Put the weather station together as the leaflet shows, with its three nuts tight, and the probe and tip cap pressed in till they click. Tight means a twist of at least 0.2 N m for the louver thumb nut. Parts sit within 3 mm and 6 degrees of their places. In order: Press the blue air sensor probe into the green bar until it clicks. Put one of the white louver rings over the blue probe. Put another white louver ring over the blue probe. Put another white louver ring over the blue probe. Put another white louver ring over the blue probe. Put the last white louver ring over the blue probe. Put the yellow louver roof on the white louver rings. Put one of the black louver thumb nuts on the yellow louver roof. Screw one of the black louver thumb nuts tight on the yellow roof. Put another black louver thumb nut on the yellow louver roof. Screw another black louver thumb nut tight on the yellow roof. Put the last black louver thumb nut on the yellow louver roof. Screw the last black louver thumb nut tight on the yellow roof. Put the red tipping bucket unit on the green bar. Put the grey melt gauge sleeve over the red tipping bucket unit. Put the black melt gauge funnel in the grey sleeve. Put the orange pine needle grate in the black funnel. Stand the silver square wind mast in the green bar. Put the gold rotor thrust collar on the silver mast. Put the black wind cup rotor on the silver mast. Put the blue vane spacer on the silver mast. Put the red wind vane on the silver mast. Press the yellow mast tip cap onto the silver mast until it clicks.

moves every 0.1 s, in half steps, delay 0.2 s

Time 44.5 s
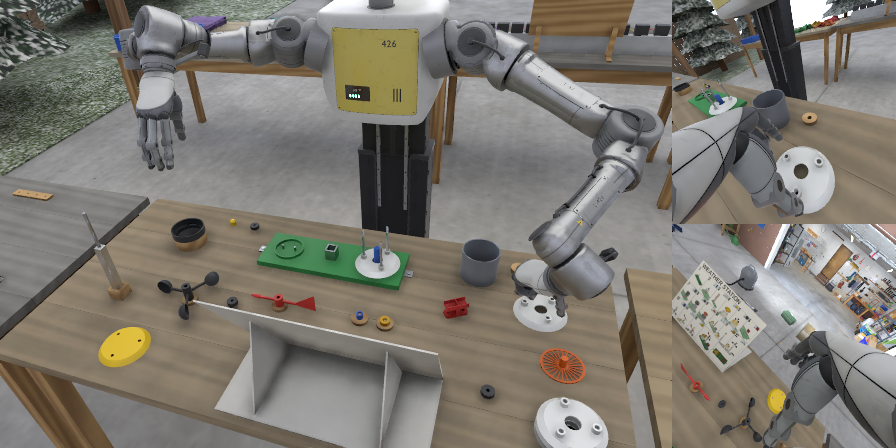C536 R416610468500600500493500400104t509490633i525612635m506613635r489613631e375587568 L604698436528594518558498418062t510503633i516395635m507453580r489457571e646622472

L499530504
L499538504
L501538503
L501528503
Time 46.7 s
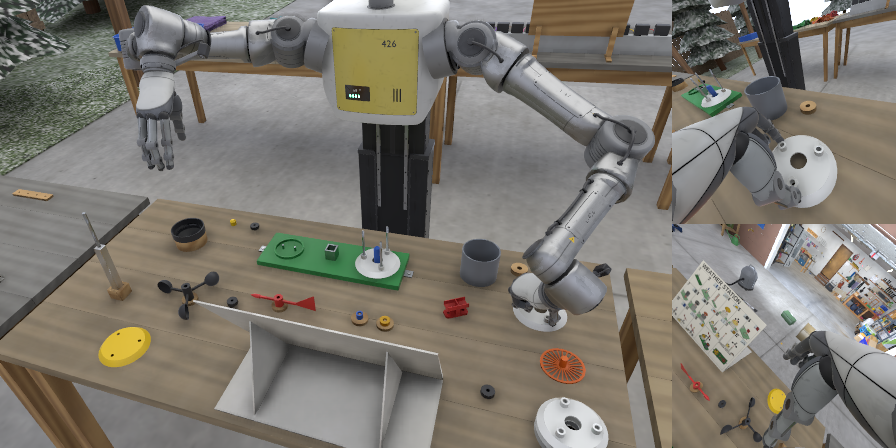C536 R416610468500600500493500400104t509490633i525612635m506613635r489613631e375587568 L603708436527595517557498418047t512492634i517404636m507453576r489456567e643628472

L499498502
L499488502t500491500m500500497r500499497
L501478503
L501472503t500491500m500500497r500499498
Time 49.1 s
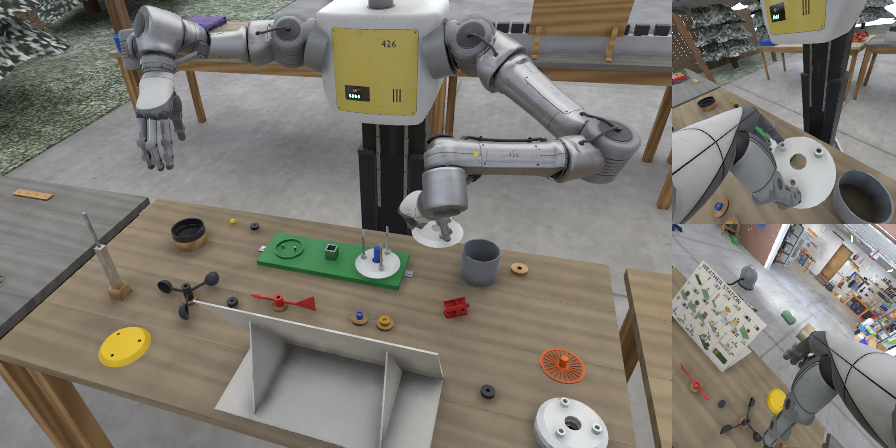C536 R416611468500600500493500400104t509490633i525612635m506613635r489613631e375587568 L545666464534591525565497424048t512492634i516404635m507452568r489454561e627620457

L402502548503494499500
L409512546
L419522541502496501500
L446536529
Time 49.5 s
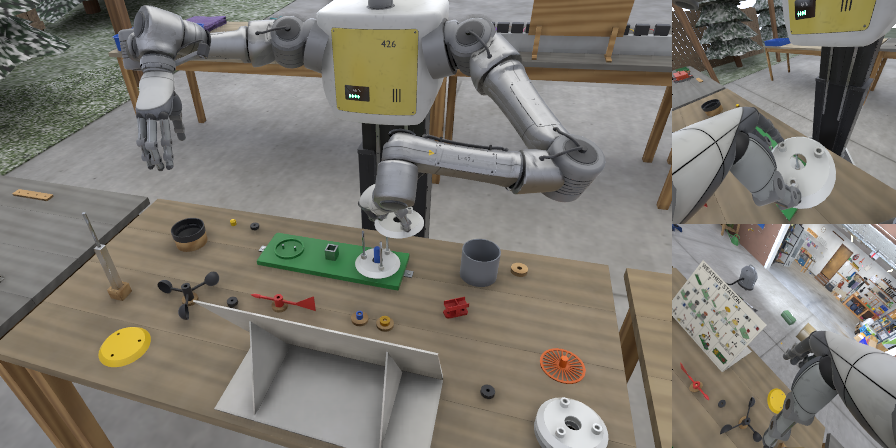C536 R416611468500600500493500400104t509490633i525612635m506613635r489613631e375587568 L524667474535590528567497426048t512492634i516404635m507452568r489454561e610626451

L472544516500496500500
L491540508
L499528502
L502514501
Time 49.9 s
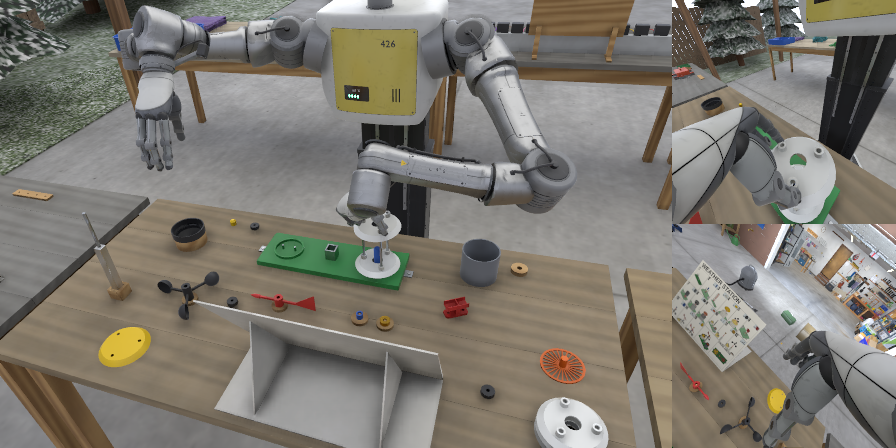C536 R415611468500600500493500400104t509490633i525612635m506613635r489613631e375587568 L514674480535589529568497427048t512492634i516404635m507452568r489454561e598633451

L502504501
hold
hold
hold
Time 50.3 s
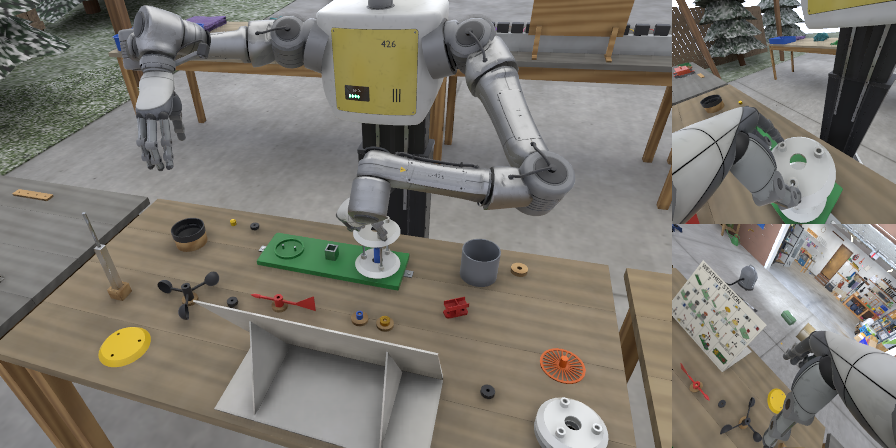C536 R416611468500600500493500400104t509490633i525612635m506613635r489613631e375587568 L514677479535589529569497427048t512492634i516404635m507452568r489454561e598635452

hold
L504498501
L506498502
hold
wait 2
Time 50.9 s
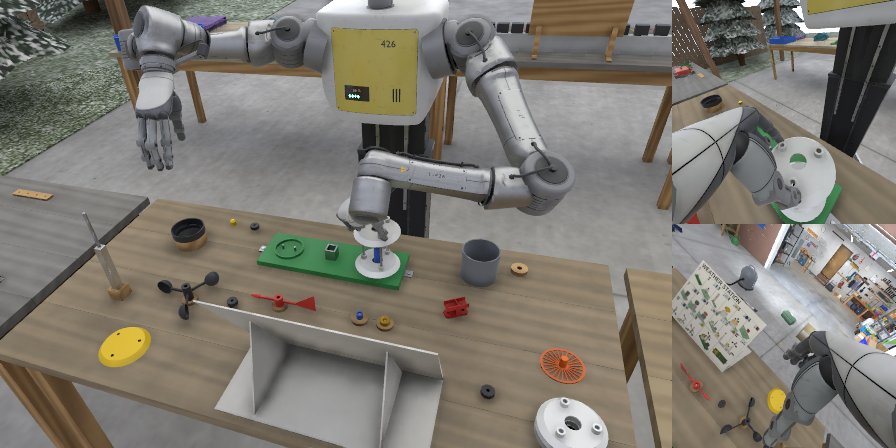C536 R416611468500600500493500400104t509490633i525612635m506613635r489613631e375587568 L514677479535589529569497427048t512492634i516404635m507452568r489454561e599635452

L504504501498500506500
L503508503495502509500
L505512504
L503512503497500503500
L502514501
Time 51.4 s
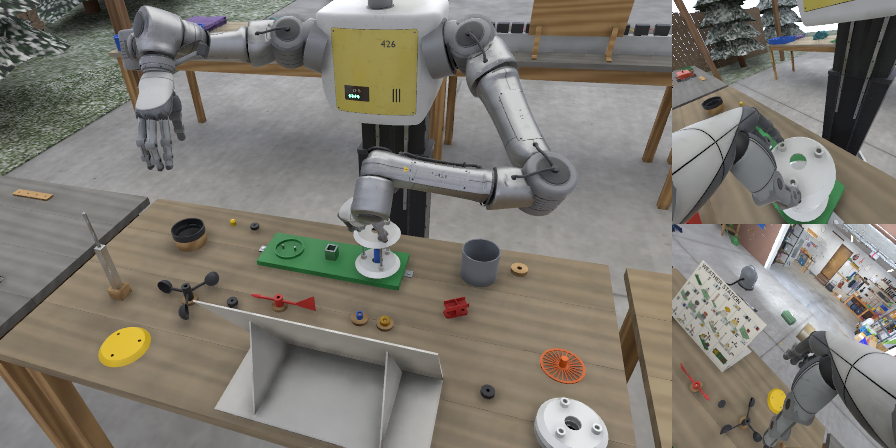C536 R416611468500600500493500400104t509490633i525612635m506613635r489613631e375587568 L514678480531591527568498427048t512492634i516404635m507452568r489454561e600636453

L502514501
L502516501
L502516501
L504514501
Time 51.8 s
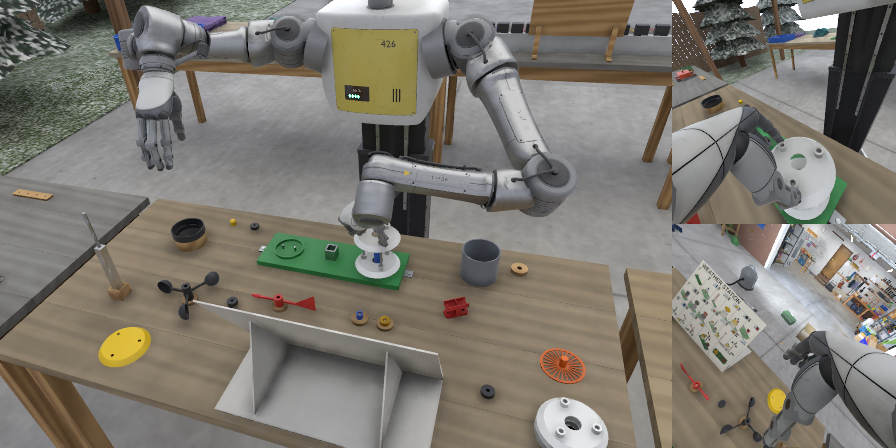C536 R416611468500600500493500400104t509490633i525612635m506613635r489613631e375587568 L514682480531591527568498427048t512492634i516404635m507452568r489454561e601637454

L503516503
L503524503
L502532501
L502540501
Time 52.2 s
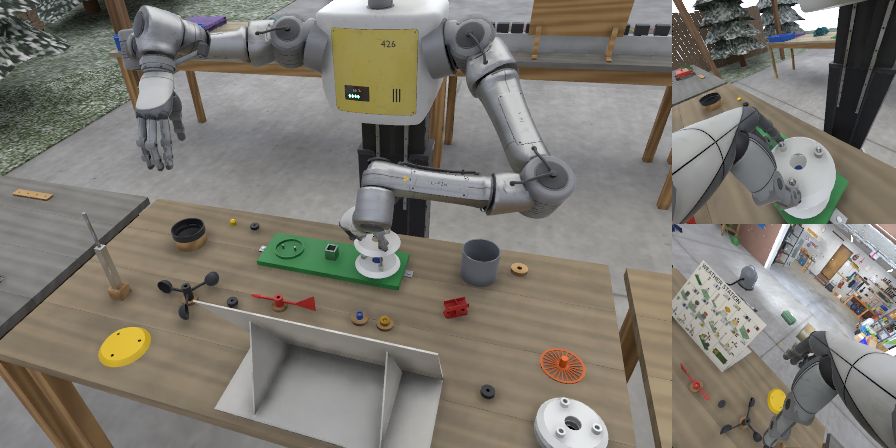C536 R416611468500600500493500400104t509490633i525612635m506613635r489613631e375587568 L515686480531591527568498427048t512492634i516404635m507452568r489454561e601639455

L502544501
L501540503
L502532501
L504522501
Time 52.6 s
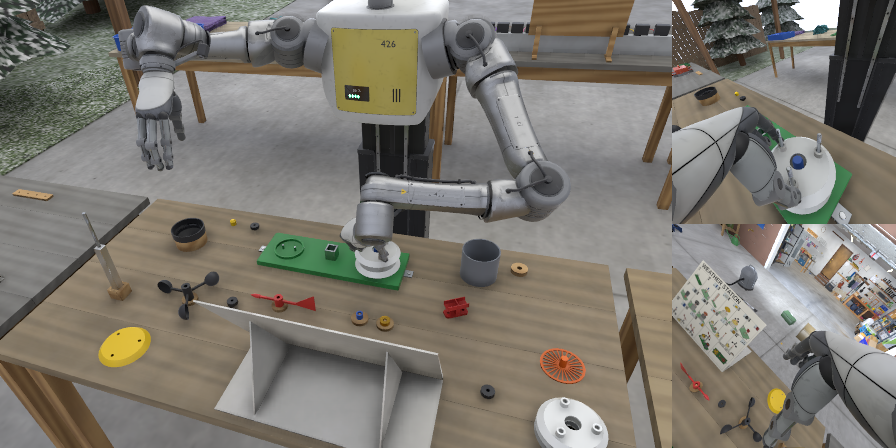C536 R416611468500600500493500400104t509490633i525612635m506613635r489613631e375587568 L515694479531591527568498427048t512492634i516404635m507452568r489454561e600643457

L504514501
hold
hold
Lt501493500i500506500
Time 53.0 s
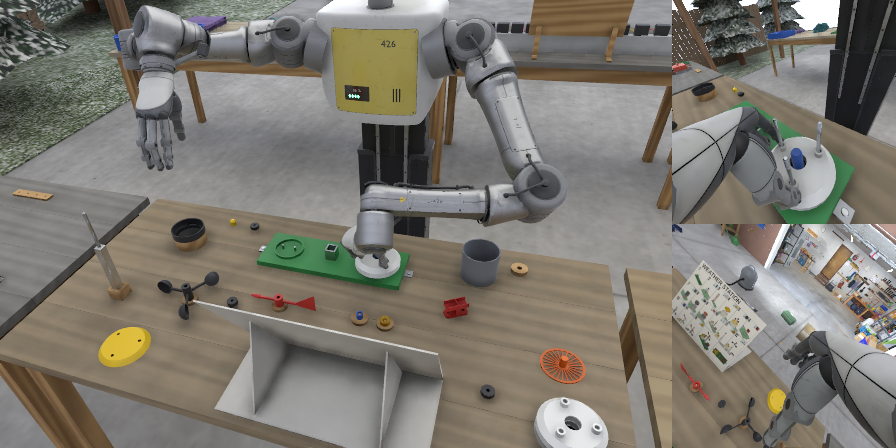C536 R416611468500600500493500400104t509490633i525612635m506613635r489613631e375587568 L515699479531591527568498427048t512492634i516404635m507452568r489454561e600645459

Lt500498500i500502500
Lt500501500i500499500
L501500503
Lt500501500i500499500
Lt500501500i500499500
Lt500503500i500497500
Lt499507500i500493500m500501503r500501503
Lt499508500i500492500m500500506r500501506
Lt499506500i500497500m500500506r500502507
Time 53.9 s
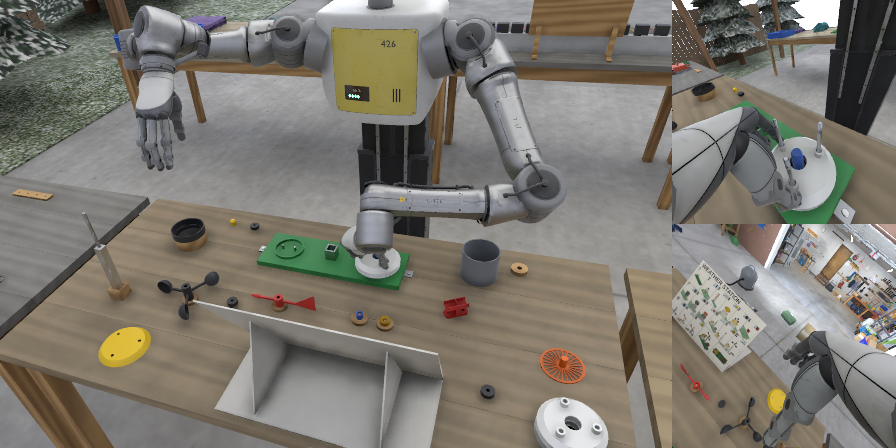C536 R416611468500600500493500400104t509490633i525612635m506613635r489613631e375587568 L514699480531591526568498427052t511495634i517402635m507452568r489454561e599645459

L502496501t500501500i500501500m500500507r500501506
L497484497m500501506r500501504
L492468491
L487450487
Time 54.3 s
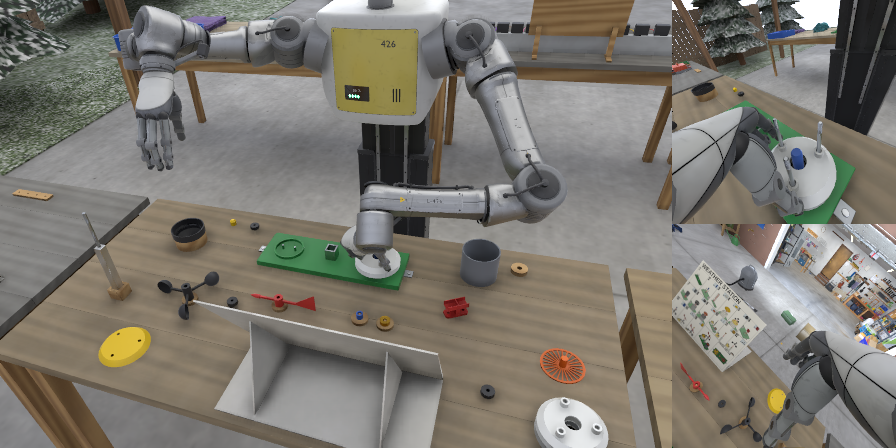C536 R416611468500600500493500400104t509490633i525612635m506613635r489613631e375587568 L514699480531591527568498427062t510502634i517396635m507452576r489456569e599645459

L482440484r500500501
L482444484
L487452487t500501500i500499500
L493462489502494501500e494476486
